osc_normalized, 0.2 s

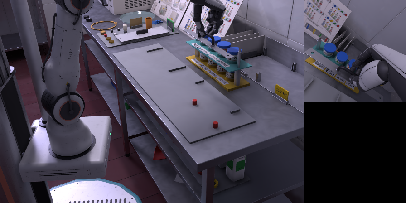R 599 365 213, -1 1 -100, 91 41 -1, 6, tips 22 55 175, 33 83 177, 8 82 177, -14 61 79, -31 59 72. Camera 378 -976 722, -1 85 -53, 100 -2 -5

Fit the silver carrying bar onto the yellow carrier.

[0.149, 0.148, 0.095, 0.006, -0.006, 0.012, 1.00, 0.000, 0.000, 0.000, 0.000, 0.000, 0.000, 0.000, 0.000, 0.000, 0.000, 0.000, 0.000, 0.000, 0.000, 0.000]
